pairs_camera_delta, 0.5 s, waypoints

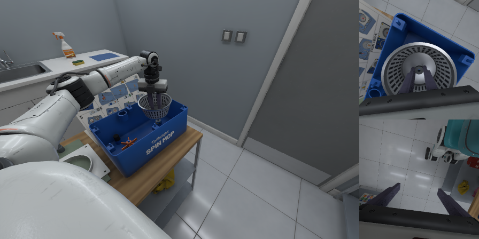R 378 230 111, 0 76 64, -83 -36 43, 128. L -125 -50 698, 0 77 64, 99 9 -9, 27. Base. Head 34 40. Camera 569, 0 -76 -65

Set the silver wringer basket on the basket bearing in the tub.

R: position x=+0 y=+0 z=+0 rotation rx=+0.2 ry=-0.1 rz=+0.1 | L: position x=+1 y=+9 z=+9 rotation rx=+0.2 ry=+0.2 rz=-0.2 grip=-9 | base forward=+0 left=+0 turn_left=+0.0
